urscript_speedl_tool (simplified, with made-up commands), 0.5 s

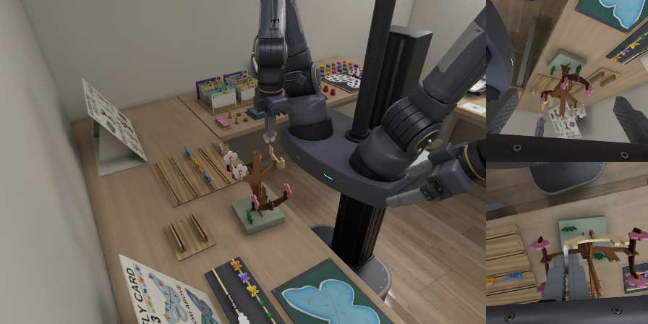R 61 458 791, 0 100 0, 38 0 -92, 4. L 310 417 486, -52 73 44, -64 0 -77, 110. Base. Camera 731, -2 58 81, 100 4 0

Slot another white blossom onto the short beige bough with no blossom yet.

right: speedl(in_tool([0.000, 0.004, 0.003, 0.00, 0.00, -0.03]), a=5)
right: rq_move(255)
left: speedl(in_tool([0.000, 0.000, 0.000, 0.00, 0.00, 0.00]), a=5)
left: rq_move(0)
set_base([0.000, 0.000, 0.000])
